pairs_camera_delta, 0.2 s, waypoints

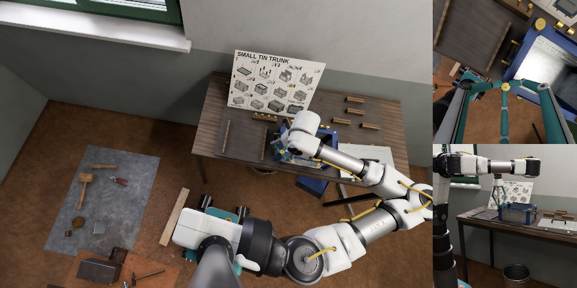R 296 36 964, 3 34 94, 97 21 -10, 15, tips 0 -12 198, 12 9 198, -12 6 199. Base. Camera 1051, 0 -36 -93

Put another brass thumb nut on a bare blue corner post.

position x=+1 y=+0 z=+0 rotation rx=-1.5 ry=-2.1 rz=-2.4 grip=-13 thumb thumb_x=+0 thumb_y=+0 thumb_z=+1 index index_x=+0 index_y=+1 index_z=+0 middle middle_x=-1 middle_y=+0 middle_z=+0
